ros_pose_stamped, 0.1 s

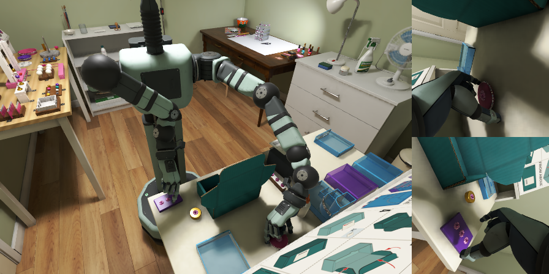R 447 -59 56, 9 -34 -94, 97 24 1, 49, tips 13 -3 104, 13 81 105, 5 37 63, -8 34 56. L 681 236 12, 42 2 -91, -6 100 0, 51, tips 13 4 104, 13 -82 106, 5 -37 62, -8 -34 56. Base. Camera 919 -78 670, -73 24 -63, 31 95 0
right_pose: {position: {x: 0.4474, y: -0.0586, z: 0.0564}, orientation: {x: 0.607, y: 0.774, z: -0.106, w: 0.142}}
right_gripper: {position: 0.0494}
right_thumb: {thumb_x: 0.0128, thumb_y: -0.0031, thumb_z: 0.1043}
right_index: {index_x: 0.0129, index_y: 0.0811, index_z: 0.1051}
right_middle: {middle_x: 0.0053, middle_y: 0.0367, middle_z: 0.0626}
right_ring: {ring_x: -0.0083, ring_y: 0.0337, ring_z: 0.0558}
left_pose: {position: {x: 0.6806, y: 0.2362, z: 0.0119}, orientation: {x: -0.028, y: 0.976, z: 0.007, w: 0.214}}
left_gripper: {position: 0.0510}
left_thumb: {thumb_x: 0.0130, thumb_y: 0.0041, thumb_z: 0.1043}
left_index: {index_x: 0.0130, index_y: -0.0822, index_z: 0.1058}
left_middle: {middle_x: 0.0050, middle_y: -0.0367, middle_z: 0.0619}
left_ring: {ring_x: -0.0084, ring_y: -0.0341, ring_z: 0.0556}
base: {forward: 0.0000, left: 0.0000, turn_left: 0.000}

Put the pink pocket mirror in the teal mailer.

right_pose: {position: {x: 0.4475, y: -0.0586, z: 0.0564}, orientation: {x: 0.607, y: 0.774, z: -0.106, w: 0.142}}
right_gripper: {position: 0.0495}
right_thumb: {thumb_x: 0.0128, thumb_y: -0.0031, thumb_z: 0.1042}
right_index: {index_x: 0.0130, index_y: 0.0818, index_z: 0.1048}
right_middle: {middle_x: 0.0053, middle_y: 0.0368, middle_z: 0.0627}
right_ring: {ring_x: -0.0083, ring_y: 0.0337, ring_z: 0.0559}
left_pose: {position: {x: 0.6837, y: 0.2344, z: 0.0115}, orientation: {x: -0.028, y: 0.976, z: 0.007, w: 0.214}}
left_gripper: {position: 0.0427}
left_thumb: {thumb_x: 0.0130, thumb_y: -0.0039, thumb_z: 0.1043}
left_index: {index_x: 0.0130, index_y: -0.0772, index_z: 0.1048}
left_middle: {middle_x: 0.0049, middle_y: -0.0367, middle_z: 0.0618}
left_ring: {ring_x: -0.0084, ring_y: -0.0340, ring_z: 0.0559}
base: {forward: -0.0001, left: 0.0000, turn_left: 0.000}
